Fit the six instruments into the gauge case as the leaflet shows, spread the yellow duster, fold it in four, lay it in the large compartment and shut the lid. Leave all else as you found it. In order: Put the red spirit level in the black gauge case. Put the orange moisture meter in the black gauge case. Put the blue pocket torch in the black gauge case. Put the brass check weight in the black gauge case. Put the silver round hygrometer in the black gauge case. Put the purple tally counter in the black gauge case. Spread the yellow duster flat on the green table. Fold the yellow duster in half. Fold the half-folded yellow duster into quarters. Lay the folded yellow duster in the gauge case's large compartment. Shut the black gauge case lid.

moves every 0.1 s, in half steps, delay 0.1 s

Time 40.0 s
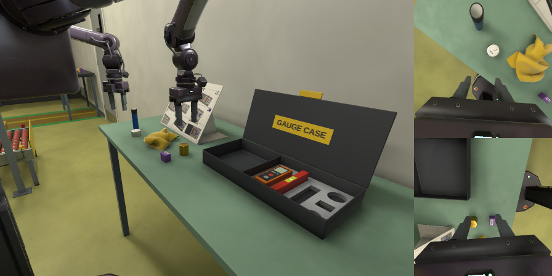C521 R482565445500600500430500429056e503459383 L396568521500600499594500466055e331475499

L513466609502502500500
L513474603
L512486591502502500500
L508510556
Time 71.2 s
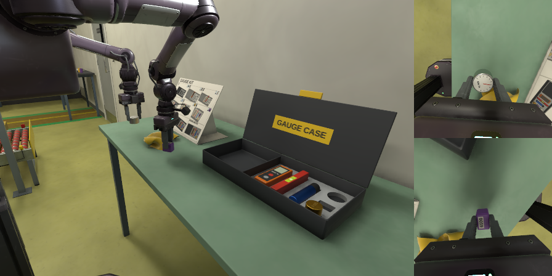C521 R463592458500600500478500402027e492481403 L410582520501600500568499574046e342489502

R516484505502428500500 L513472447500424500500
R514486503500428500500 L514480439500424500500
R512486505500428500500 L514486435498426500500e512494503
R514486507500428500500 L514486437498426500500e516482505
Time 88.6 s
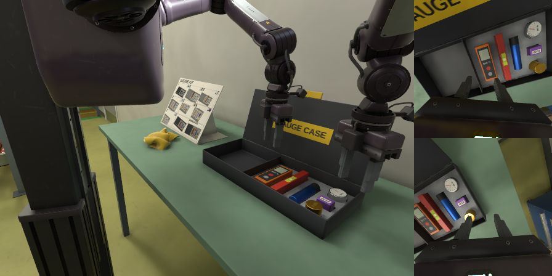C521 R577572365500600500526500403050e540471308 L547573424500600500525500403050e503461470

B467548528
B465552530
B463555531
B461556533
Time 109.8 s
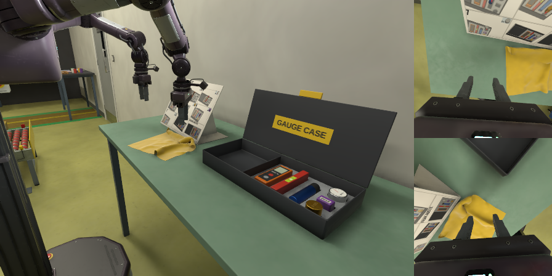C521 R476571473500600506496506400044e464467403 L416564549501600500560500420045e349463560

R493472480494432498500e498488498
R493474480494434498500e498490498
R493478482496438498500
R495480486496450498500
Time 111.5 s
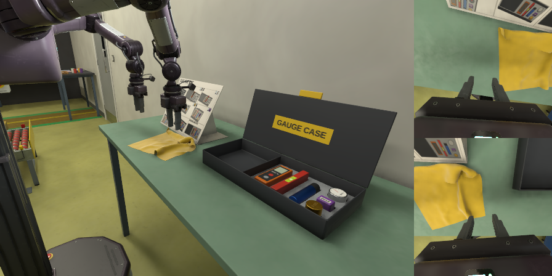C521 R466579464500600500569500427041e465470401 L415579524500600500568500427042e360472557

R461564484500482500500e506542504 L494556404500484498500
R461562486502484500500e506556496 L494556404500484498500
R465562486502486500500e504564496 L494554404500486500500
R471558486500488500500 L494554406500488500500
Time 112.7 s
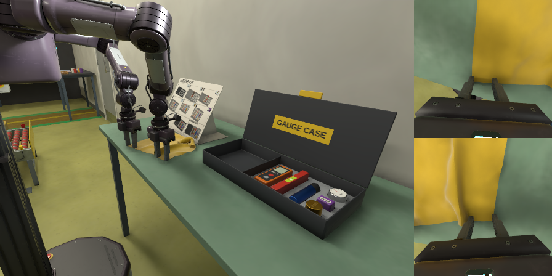C521 R455607460500600500580500440029e465492402 L414607490500600500580500440029e380495540

R496506500500500500490 L500506500500500500490
R496506500500500500490 L500506500500500500490
R496506500500500500490 L500506500500500500490
R496506500500500500490 L500506500500500500490
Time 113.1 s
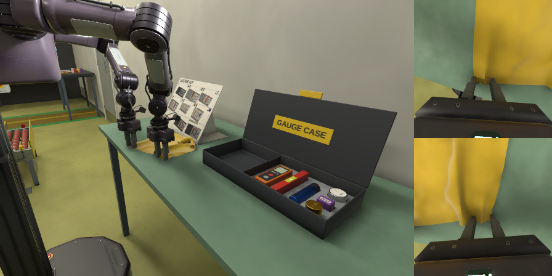C521 R454607460500600501580500440019e465492402 L414607490501600500581500441019e381495540

R496506498498500500490 L498506500500500500491
R496506498498500500490 L498506500500500500491
R498506498500500500490 L496506500498502500491
R498506498500500500490 L496506502498502502490
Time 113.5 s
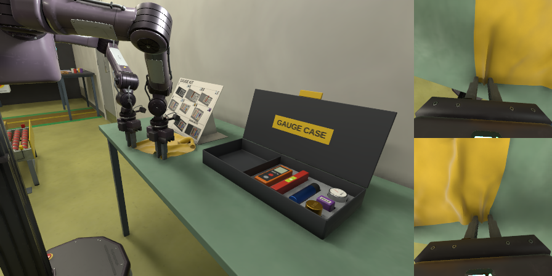C521 R454607460500600501580500441021e465492402 L414607489501600500580499440015e381495540

L496506502500500502493
R498506498498500500494 L496506502500500500495
R498506498498500500494 L496506502500500500495
R498506498500500500494 L496506502500500500495
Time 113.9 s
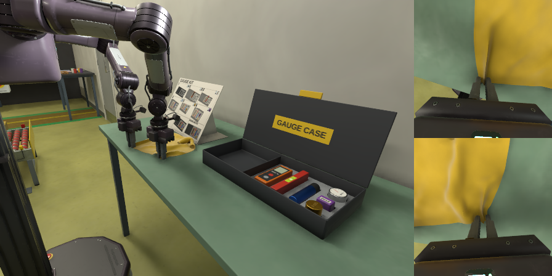C521 R454607461500600500581500441011e465492403 L414607489500600500580500440011e381495540

hold
hold
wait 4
R500484500500504498500 L501484512502502500500
R500458506504506496500 L508458526506506496500
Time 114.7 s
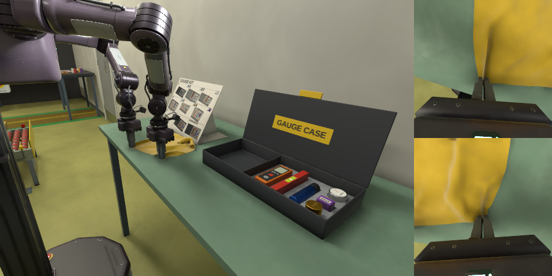C521 R454607461500600501580500441003e465492402 L414607490501600500580500440003e380494541

R499426514507508492500 L516430535507508492500
R497408516509510489500 L517412543509508491500
R499400520509510489500 L517404545511510489500
R501400520509510489500 L521402547511510489500e479428517
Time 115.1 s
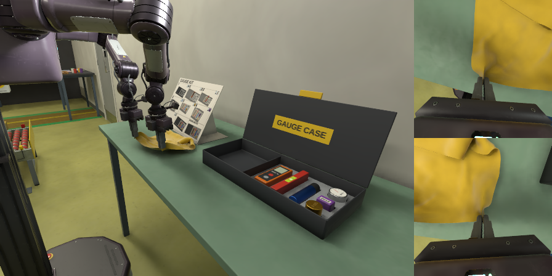C521 R455591464507600507576499435003e466483396 L418591498507600506577499436003e377481546

R506400524511510489500 L523404549509510489500
R512402527511510489500 L525404550509510489500
R518404531509510489500 L527406550511510491500
R522404535509510489500e494454506 L529406550511510491500
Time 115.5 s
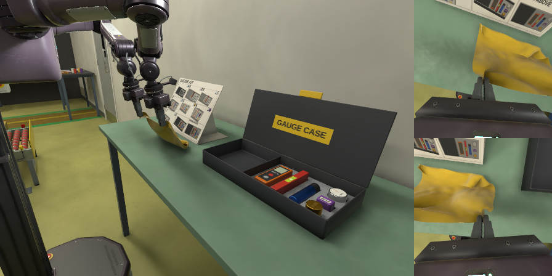C521 R457569469516598514571499430003e465474393 L424570509516598513571498430003e369467550

R527406538511510489500 L531410552511510489500e466448506
R531408540511510487500 L533410552511510489500e464450506
R537412544509510489500e489446521 L536410554511510489500e466456504
R539416544509510489500e487446523 L536412554511510489500e468462502
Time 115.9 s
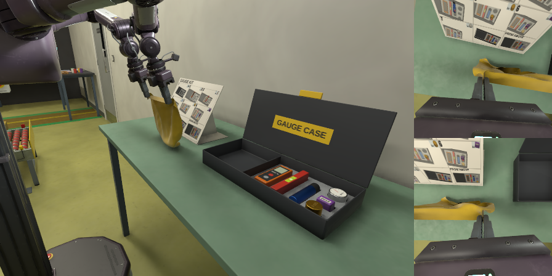C521 R464548478525595520565499424003e463463395 L432550520525595519565499424003e361456551

R539418542509510489500e483446521 L536414554511510489500e470466500
R536426536507510490500e483452521 L533420550511508489500
R530440528507508492500e487466517 L525436541509506491500
R521458519506506494500e493480512 L516456531506504496500
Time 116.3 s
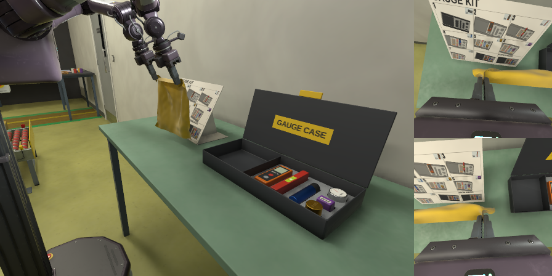C521 R472531487533591525560500420003e460453399 L440532531534591524559499419003e355449551

R514480505 L507478518504502498500
R506494498 L499494508
hold
hold
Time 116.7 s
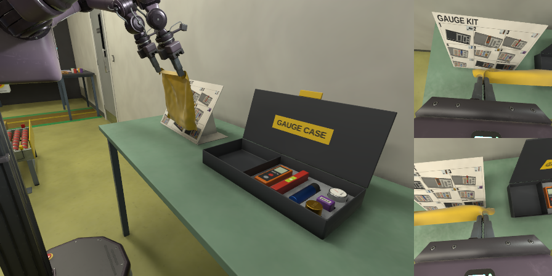C521 R474527490535590526559501419003e459452400 L442527534537590525557499418003e354448551

hold
hold
L494502502
hold
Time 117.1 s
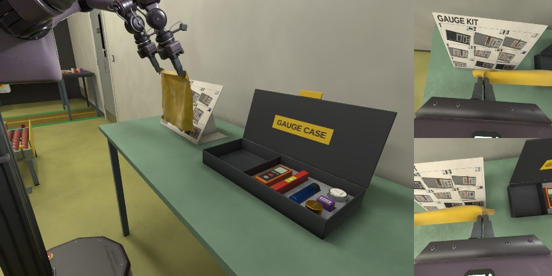C521 R474527490535590527559501419003e459452400 L442527534537590525557499418003e354448551

hold
hold
hold
hold
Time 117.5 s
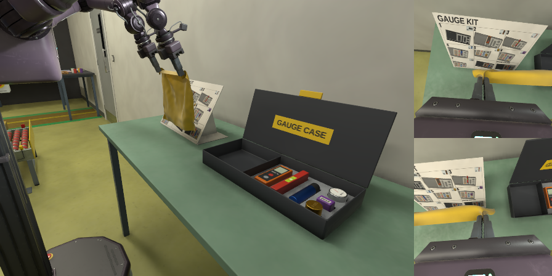C521 R474527490535590527559501419003e459452400 L442527533537590525557499418003e354448551

hold
hold
hold
hold
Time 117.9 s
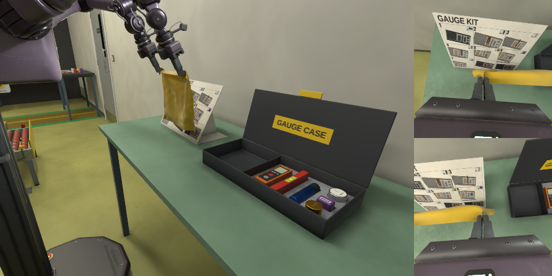C521 R474527490535590527559501419003e459452400 L442527533537590525557499418003e354448551

hold
hold
hold
hold
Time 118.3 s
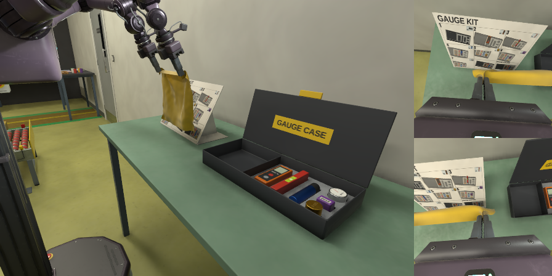C521 R474527490535590527559501419003e459452399 L442527533537590525557499418003e354448551

hold
hold
hold
hold
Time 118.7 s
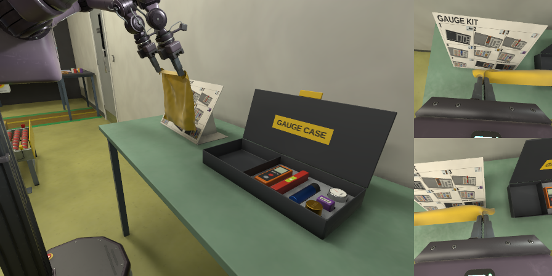C521 R474527490535590527559501419003e459452399 L442527533537590525557499418003e354448551

hold
hold
hold
hold
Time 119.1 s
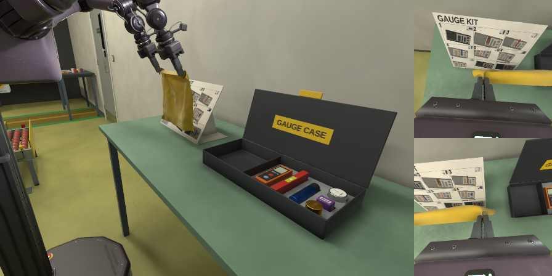C521 R474527490535590527559501419003e459452399 L442527533537590525557499418003e354448551

hold
hold
hold
hold
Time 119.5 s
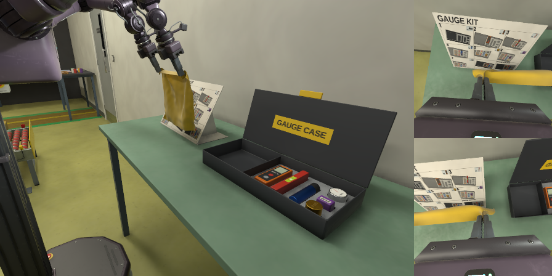C521 R474527490535590527559501419003e459452399 L442527533537590525557499418003e354448551

hold
hold
hold
hold
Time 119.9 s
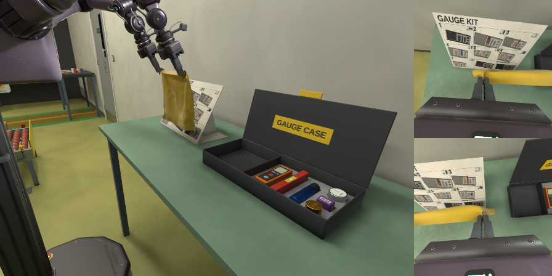C521 R474527490535590527559501419003e459452399 L442527533537590525557499418003e354448551

hold
hold
hold
hold
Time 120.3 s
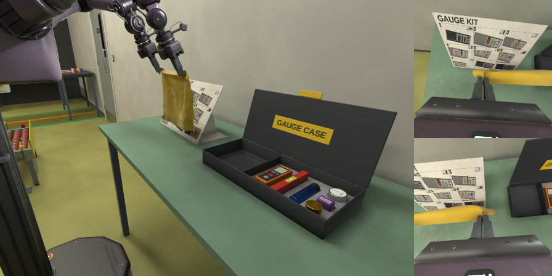C521 R474527490535590527559501419003e459452399 L442527533537590525557499418003e354448551

hold
hold
hold
hold
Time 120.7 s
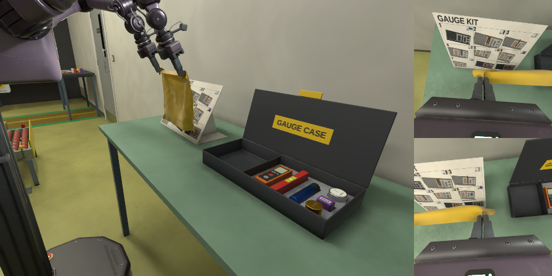C521 R474527490535590527559501419003e459452399 L442527533537590525557499418003e354448551

hold
R518514507500500498500 L513514515502498500500
R533530520500500496500 L530530524504498498500
R529554518500502494500 L527554520504498498500
R512576507 L513574509504498498500
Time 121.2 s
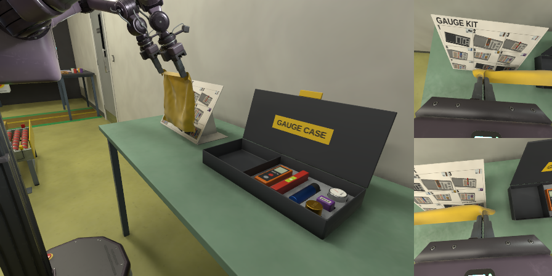C521 R478531493536589527559501419003e461455403 L447531536538589526558499418003e358451551

R489586491 L488586493
R468588474500500500500 L464590476500500502500
R451586461498500504500e510536499 L448586465496498506500
R441586454493500508500e508530503 L439586458495498508500e512534505
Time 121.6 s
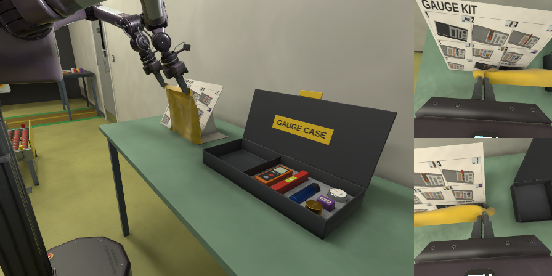C521 R475549491537589527558500419003e463462404 L444549534537589526558500418003e361460553

R435584450491500511500e508534505 L433586454493500510500e512532503
R433584450491500513500e508538503 L431584452491500515500
R431584448489500515500e507540510 L429582450489500515500
R430582446489500515500e506542508 L429582450489500515500
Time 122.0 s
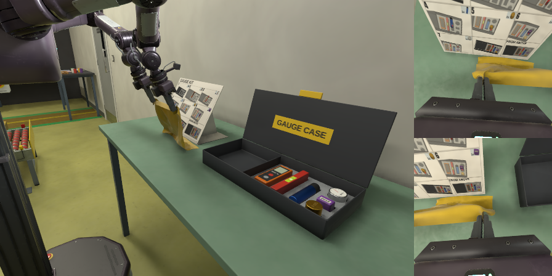C521 R462567481529593521558500419003e465469405 L430567525529593521558500418003e363466554

R428582446489500515500e505540512 L427582451491498515500
R430580446489500513500e503544514 L427582451491498515500
R430580446489500513500e503550512 L427580449491500515500
R428578446489500513500e503552512 L427578451491500515500
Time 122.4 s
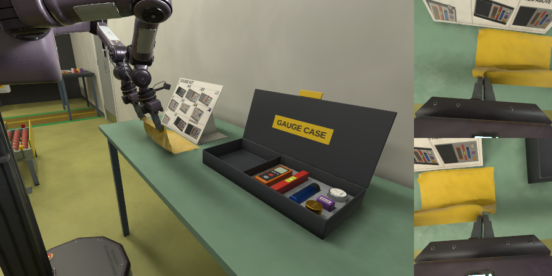C521 R447584471519597514558500419003e465479407 L416584514520597514558500419003e366477554

R433570448491500511500e501546512 L429570450493500510500
R435564450495500508500e500544506 L431564452495500508500
R437552450496500506500 L433552454496500506500
R441538454e498542494 L439538458
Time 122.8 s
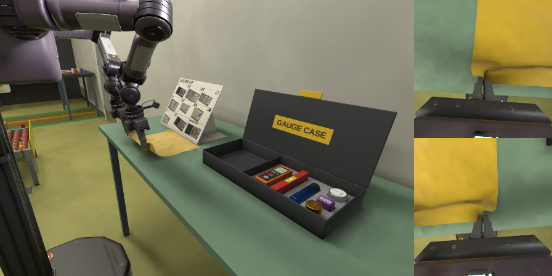C521 R433598461512599509558500419003e465488408 L402598504513599509558500418003e368486552

R447530459e495550488 L446530465e496544498
R460524466498500500540e495540488 L456524473498500502540e486548503
R478514475498500500540 L469514486500498502540e488530505
R493504482498500500540 L480506499500498500540
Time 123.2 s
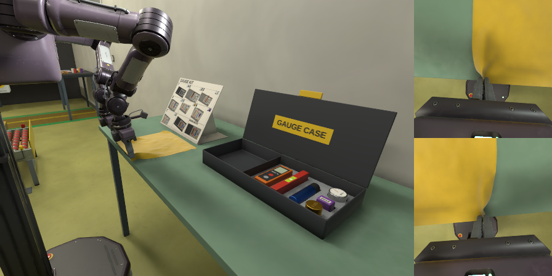C521 R424604454511599509558500419003e464495406 L393604498512599508558500418003e367494552

R501502482498500500540 L482502507500500502540
R501496484500500500529 L484496507500500500540
R505476482 L485476509500500500527
R511452481 L485454515500500500511
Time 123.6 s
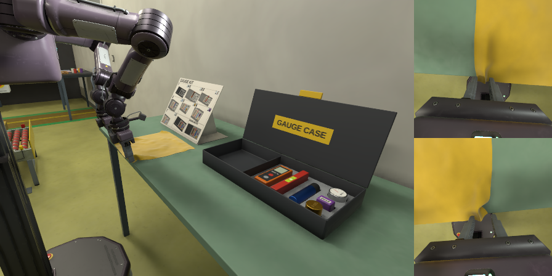C521 R425604451511599508558500419045e465493402 L390604499512599508558500419040e364493555

R531432486498500502500 L498432532500500502500
R552424497 L513424551498500504500
R573430511496500504500 L534430568496500504500
R586442525494500506500 L549442575496500506500
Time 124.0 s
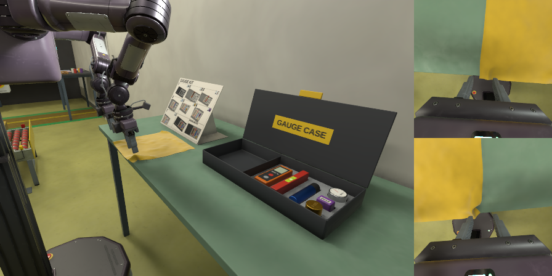C521 R433589449510599508558500419045e465482391 L391589508510599507558500418044e353481561

R590448532494500506500e497458486 L557446577496500506500e470454508
R592448532496500504500e498462498 L559448576496500506500e480458503
R590446530496500504500e498468506 L557448577496500506500e490466499
R588446528494500506500e499472514 L555446575496500506500e500472496
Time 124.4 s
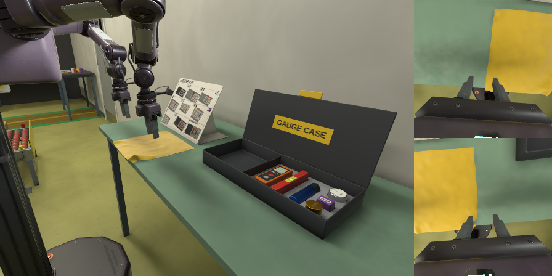C521 R454577456505600504558500419045e465474389 L404577525505600504558500418044e348472562

R586448529494500506500e500476524 L555446573496500506500e510476493
R582450527496500504500e500478530 L552450569496500504500e519478489
R566460522498500502500e500484530 L542460555496498504500
R545472515498500502500e500488528 L528472538
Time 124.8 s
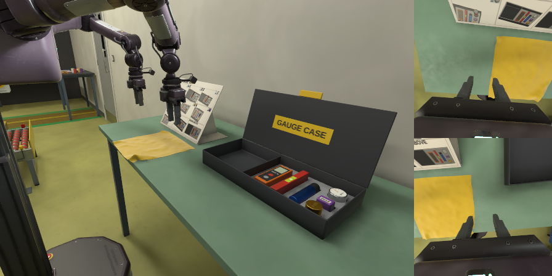C521 R473566462501600501558500419045e464469394 L416566541501600500558500419044e350467560

R520484507 L513484519
hold
R496498498 L496498498
hold
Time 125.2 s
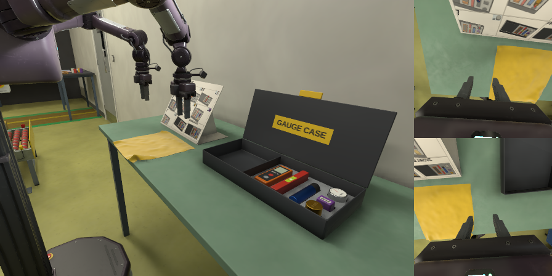C521 R477564464500600500559500419045e464468395 L419564545500600500558500419044e351466559

hold
hold
R500502498 L500500500
L500500500
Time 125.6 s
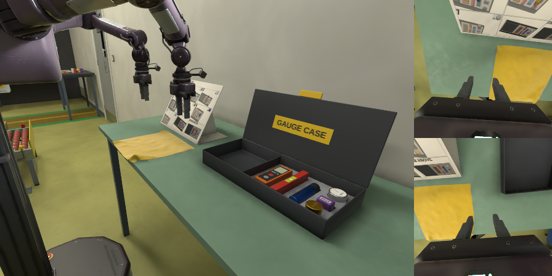C521 R477564464500600500559500419045e464468395 L419564545500600500559500419044e351466559

L498500500
hold
hold
hold
R492510501500514500497 L497510492500488500500
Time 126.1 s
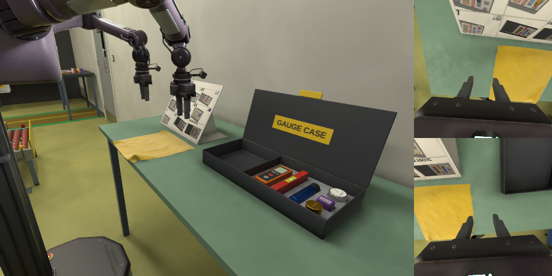C521 R477564464500600500559500419045e464468395 L419564545500600500559500419044e351466559

R484522503500530500500 L497522484500472500500
R474534504500546500500 L496532476500460500500
R468542506500556500500 L496538472500450500500
R466546506500562500500 L496542470500444500500
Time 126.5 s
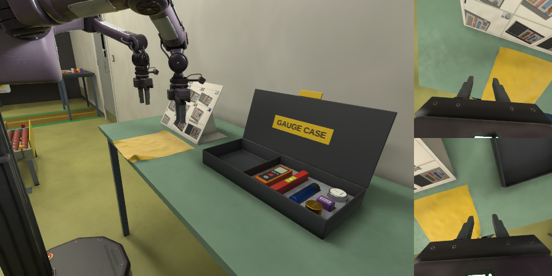C521 R473571465500600500530500405042e465473397 L419571541500600500579500439044e353471560

R466546506500564500500 L496544470500442500500
R466548504500566500500 L496544468500442500500
R466548504500566500500e503534516 L498544466500440500500
R464548504500564500500e501534522 L496546468500440500500
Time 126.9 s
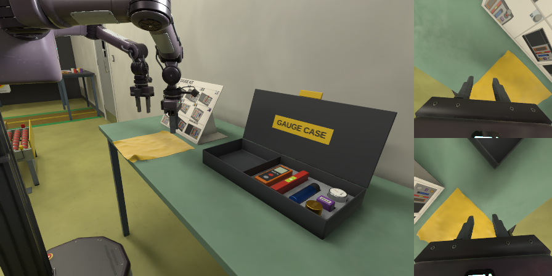C521 R466582466500600500481500402042e466481399 L418581534500600500598500479044e357480559

R464548506500564500500e499538518 L496546468500440498500e516536493
R466548506500566500500e497540518 L496546468500440498500e516534493
R466548506500566498500 L496546468500440500500
R466552506500562498500 L496550466500436500500
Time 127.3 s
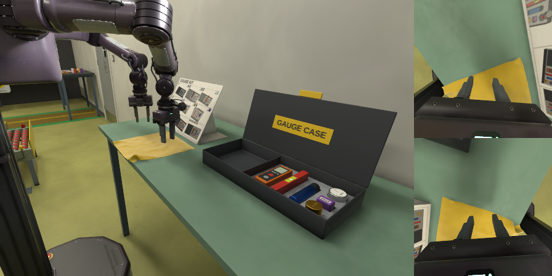C521 R458593468500600500436500423042e465490403 L418591527500600500597500525044e360488558

R470554504502554500500 L496556466500436500500
R482552501502534500500 L496560476500454500500
R492548501500514500500 L497558488500478500500
R496538500 L498544496
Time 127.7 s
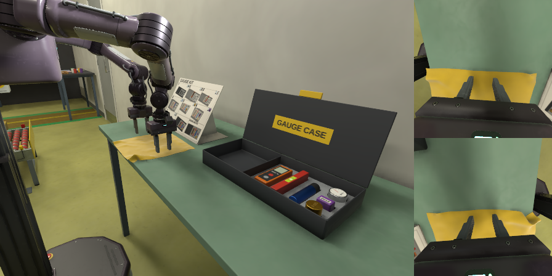C521 R454605468500600500418500443042e464498405 L418604522500600500583500556044e362498555

R498524500500500500460 L498528498500498500460
R500510498500500500460 L498512498500500498460
R498508496500500500490 L496508498500500500490
R498508496500500500490 L496508500500500500490
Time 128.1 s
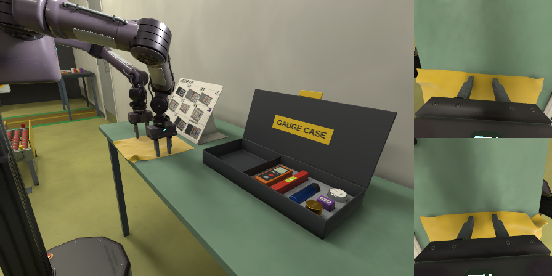C521 R454607469500600500418500443040e464500406 L418607522500600500582500557044e363500554

R498508496500500500490 L496508500500500500490
R500508498500500500490 L498508500500500500490
R500508498500500500490 L498508500500502500490
R498508496500500500490 L496508500500502500490
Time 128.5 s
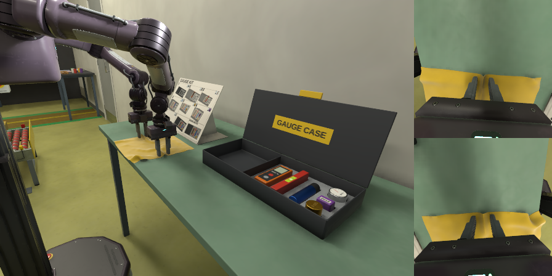C521 R454607469500600500417500444031e464500406 L418607522500600500582500557024e363500554

R498508496500500500490 L496508500500500500490
R498508496500498500490 L496508502500500500490
L496508502500500500490
L496508500500500500493
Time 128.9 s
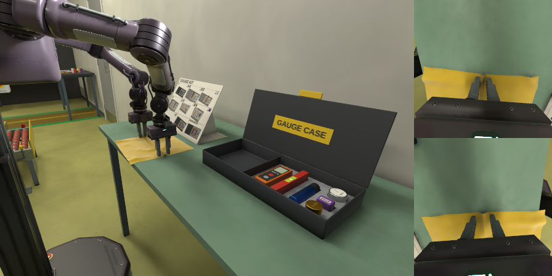C521 R454607469500600500418500443022e464500406 L418607522500600500582500557009e363500554

R500508498500500500490 L496508500500500500495
R500508498500500500490
R500508496500500500494
R500508496500500500494
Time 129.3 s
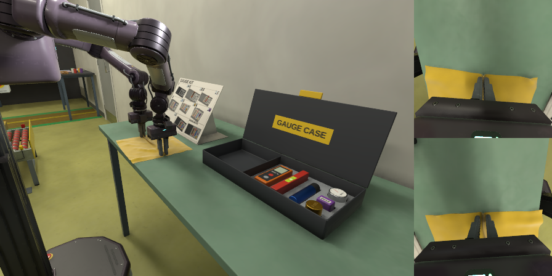C521 R454607469500600500418500443005e464500406 L418607522501600500582500557003e363500554

hold
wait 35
R502484500 L500484504e502488502
R506456502 L504456506e500474506
R515430509500500500495 L513430509e501460508
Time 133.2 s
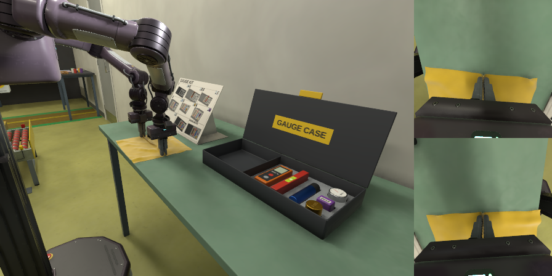C521 R455605469500600500418500443003e464497405 L418605522500600500582500557003e362497555

R517420511 L517420513
R525420518e505458512 L525420518
R536426524e503458518 L536426524
R544432531 L544430529
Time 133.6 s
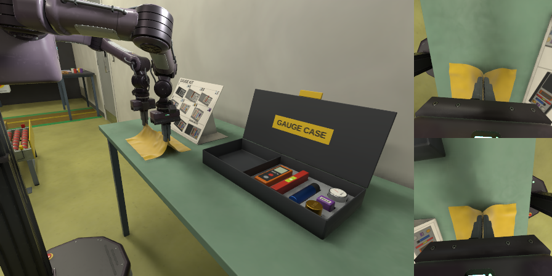C521 R460588472500600500418500443002e465488405 L423588526501600500582499557003e363488556

R546434533e500462530 L546434531e527448486
R546434533e496460532 L546434531e529452482
R540442528502500498500e496470526 L540442530502500498500e523476483
R515484511507500490500e500490500 L515484511507500492500
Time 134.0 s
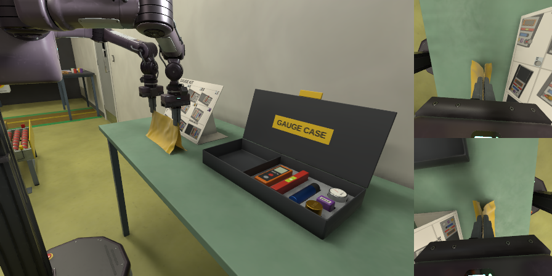C521 R471574480500600500418500443002e465480410 L434574533501600500582500557003e367479553

R487528489511500481500e504514474 L486528493513500483500
R460544472515500479500e505524456 L458546473515500479500
R441542462515500479500 L443542460515500479500
R433536454515500481500 L433536454513500479500
